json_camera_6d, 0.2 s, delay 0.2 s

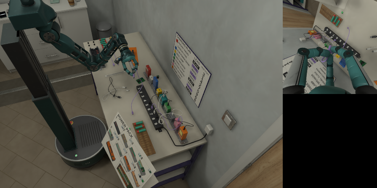R -51 -136 1326, 33 86 39, -27 -31 91, 2, tips 0 -9 137, 10 6 155, -7 4 137. Base. Camera 1298, 1 -64 -77
{"arm": {"position": [-0.051, -0.136, 1.326], "rotation": [-0.905, 0.404, -0.132, -0.269, -0.305, 0.913], "gripper": 0.002, "thumb": [0.000, -0.009, 0.137], "index": [0.010, 0.006, 0.155], "middle": [-0.007, 0.004, 0.137]}, "base": [0.000, 0.000, 0.000]}

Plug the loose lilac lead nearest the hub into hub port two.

{"arm": {"position": [-0.013, -0.123, 1.422], "rotation": [-0.812, 0.524, -0.259, -0.481, -0.348, 0.804], "gripper": 0.000, "thumb": [0.000, 0.003, 0.127], "index": [0.005, 0.003, 0.152], "middle": [0.008, -0.004, 0.122]}, "base": [0.000, 0.000, 0.000]}
